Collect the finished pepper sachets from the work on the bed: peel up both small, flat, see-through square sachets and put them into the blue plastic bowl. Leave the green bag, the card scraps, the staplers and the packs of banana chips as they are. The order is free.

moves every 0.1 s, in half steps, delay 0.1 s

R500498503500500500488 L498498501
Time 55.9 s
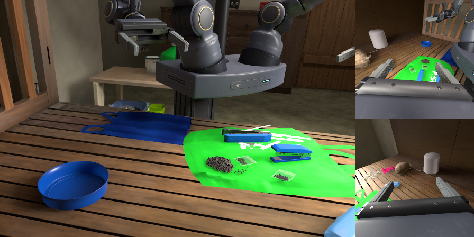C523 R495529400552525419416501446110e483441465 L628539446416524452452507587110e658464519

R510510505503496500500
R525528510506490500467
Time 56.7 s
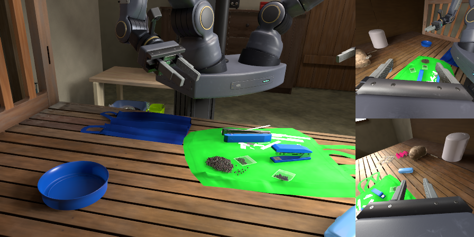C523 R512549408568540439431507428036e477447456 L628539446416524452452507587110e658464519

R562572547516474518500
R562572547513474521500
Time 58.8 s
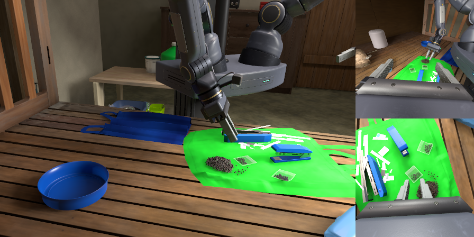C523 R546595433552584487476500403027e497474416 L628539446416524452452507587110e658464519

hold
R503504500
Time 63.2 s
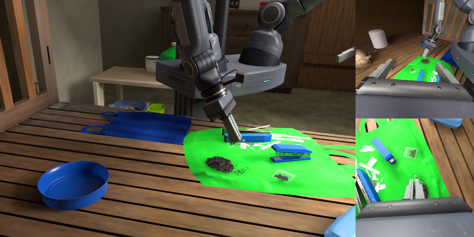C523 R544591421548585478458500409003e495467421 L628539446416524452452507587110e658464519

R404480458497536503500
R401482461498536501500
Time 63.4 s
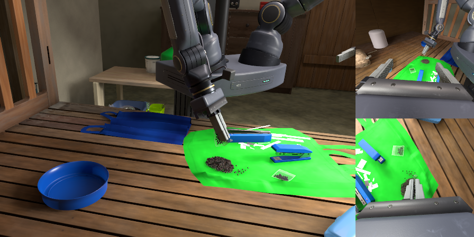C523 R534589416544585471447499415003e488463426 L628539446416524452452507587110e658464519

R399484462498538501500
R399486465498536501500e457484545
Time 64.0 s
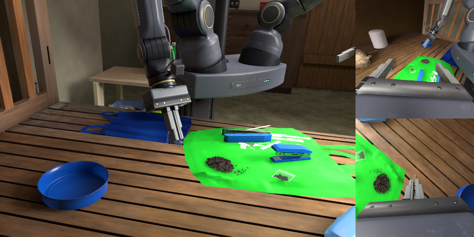C523 R502585404527585455418497443003e473458441 L628539446416524452452507587110e658464519

R394498472497538500500
R394502475497538500500
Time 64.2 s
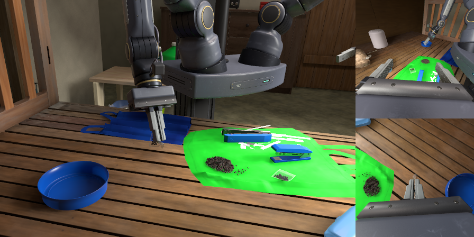C523 R491584401522585452411497454003e470458444 L628539446416524452452507587110e658464519

R394506477497536500500
R397510478497536500500e470518508
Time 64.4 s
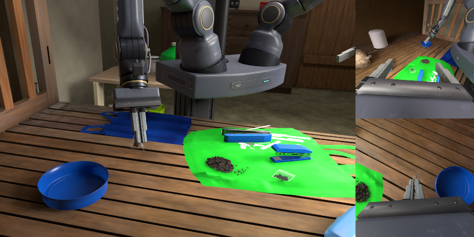C523 R483585399517584449407497464003e468459445 L628539446416524452452507587110e658464519

R397518478497536500500e467526502
R395526479497536497500
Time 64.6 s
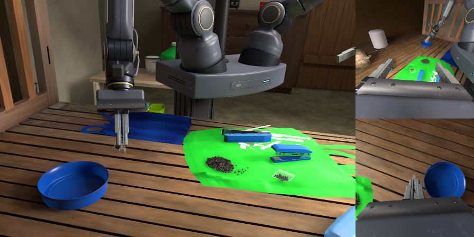C523 R469586396508584446402497480003e465461446 L628539446416524452452507587110e658464519

R402536481497536497500
R412544483496536498500
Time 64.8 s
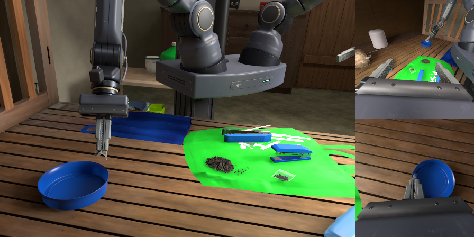C523 R458589393502583445400498493003e461464446 L628539446416524452452507587110e658464519

R429552487497532500500
R448554492497526500500
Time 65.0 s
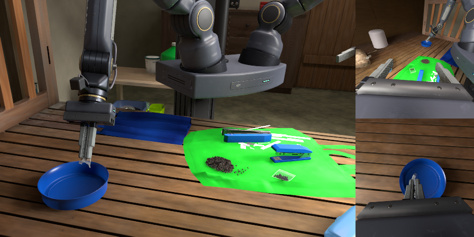C523 R448594391495583444400499506003e458469444 L628539446416524452452507587110e658464519

R466550495497522500500
R482540497497518500524
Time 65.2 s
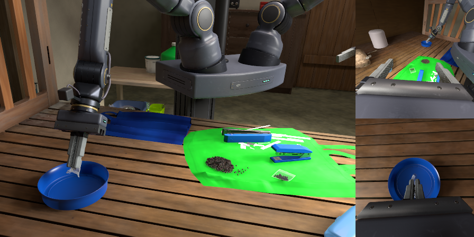C523 R442600390490582444401499516003e456475440 L628539445416524452452507587110e658464519

R492528499
R497514503500506500500
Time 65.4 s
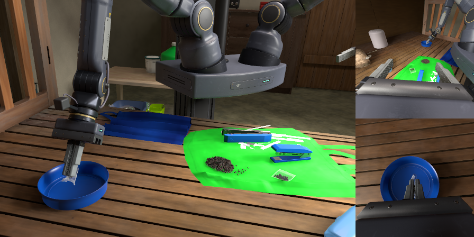C523 R440604390487582444403500523003e456480437 L628539445416524452452507587110e658464519

R498504501
hold
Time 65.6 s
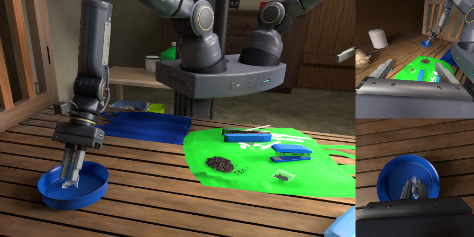C523 R439606390486582444403500525022e456482435 L628539445416524452452507587110e658464519

hold
hold
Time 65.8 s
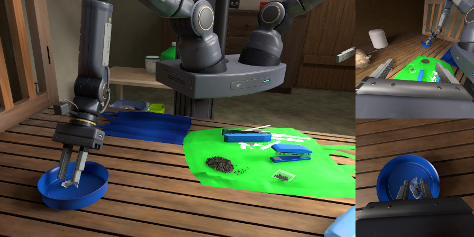C523 R439607390485582444403500525027e456482435 L628539446416524452452507587110e658464519

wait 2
R514478501503492500500
R530454501504482502500
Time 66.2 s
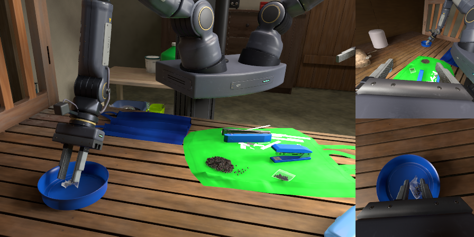C523 R439607390485582444403500525027e456482435 L628539446416524452452507587110e658464519

R555438503507474502500
R577436508508468501500e523434533
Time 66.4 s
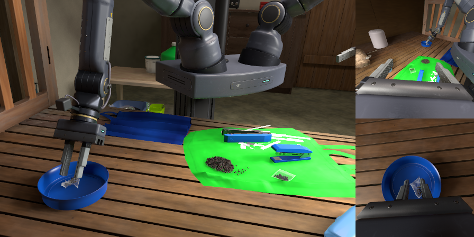C523 R442602390488583445402499519027e458477437 L628539445416524452452507587110e658464519

R595442513508464501500e527440529
R601456519507464502500e531452518
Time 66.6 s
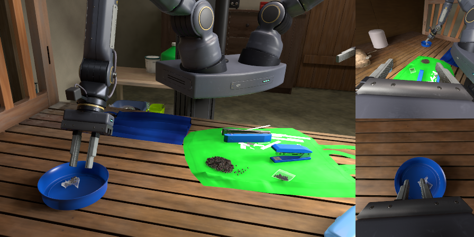C523 R448597390492584446401498511027e461470440 L628539445416524452452507587110e658464519

R611470519507462502500e536462506
R609480520506464500500e534472497
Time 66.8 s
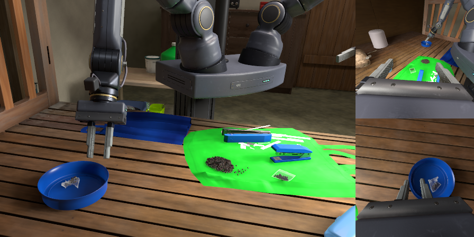C523 R461591392500586449400497495027e464465442 L628539446416524452452507587110e658464519

R613486522506462500500
R612490523504464499500
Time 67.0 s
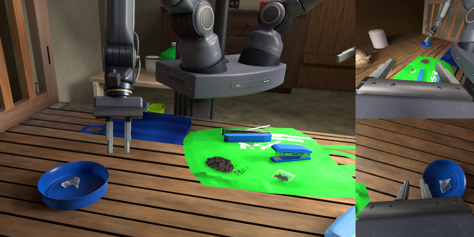C523 R473589394506587451402497481027e468461442 L628539446416524452452507587110e658464519

R610494524504464499500
R611498526503464497500
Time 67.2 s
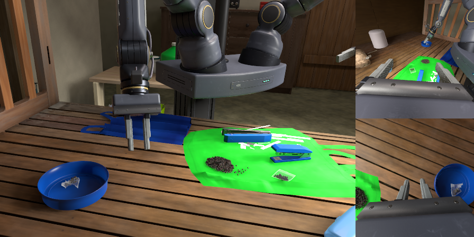C523 R485588396513588454405497468027e472460440 L628539446416524452452507587110e658464519

R611502526503464497500
R610504527502464499500
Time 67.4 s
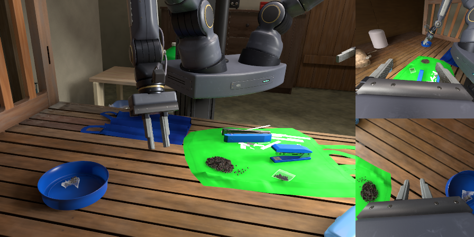C523 R494587398518588456409498458027e477459437 L628539446416524452452507587110e658464519

R613506525500462497500
R609508526500464497500e544514462
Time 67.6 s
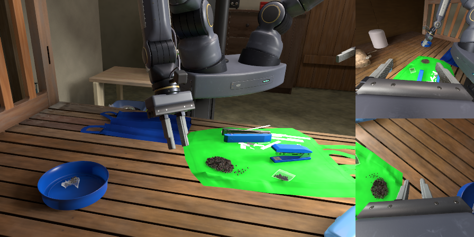C523 R508588402525588461417499444027e482459434 L628539446416524452452507587110e658464519

R609510526499464496500e547518463
R611510526499464496500e556520460
